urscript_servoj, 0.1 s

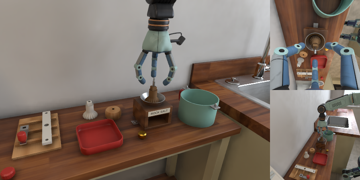R joints 7 10 90 2 69 -155, 462 -53 158, 0 1 -100, -85 53 1, 64, tips 0 -40 146, 35 20 146, -34 20 146. Torso joints 196. Base. Camera -8 287 381, 79 -45 -42, -49 -87 3
servoj([0.1219, 0.1785, 1.5756, 0.0312, 1.2118, -2.7088])
rq_move(141)
set_thumb([0.000, -0.040, 0.146])
set_index([0.035, 0.020, 0.146])
set_middle([-0.034, 0.020, 0.146])
set_torso([0.196])
set_base([0.000, 0.000, 0.0000])

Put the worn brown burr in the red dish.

servoj([0.1198, 0.1921, 1.6111, 0.0313, 1.1636, -2.7081])
rq_move(175)
set_thumb([0.000, -0.032, 0.146])
set_index([0.027, 0.016, 0.146])
set_middle([-0.027, 0.015, 0.146])
